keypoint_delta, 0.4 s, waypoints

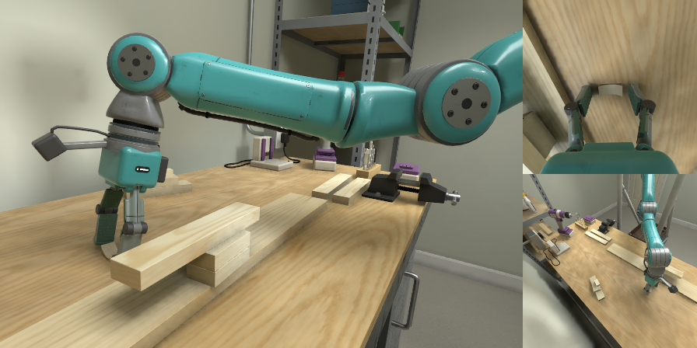R -184 196 392, -14 98 -15, -72 0 69, 62. Camera 215, 1 22 98, 100 -6 0

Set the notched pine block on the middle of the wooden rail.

R499500501461500538541500461
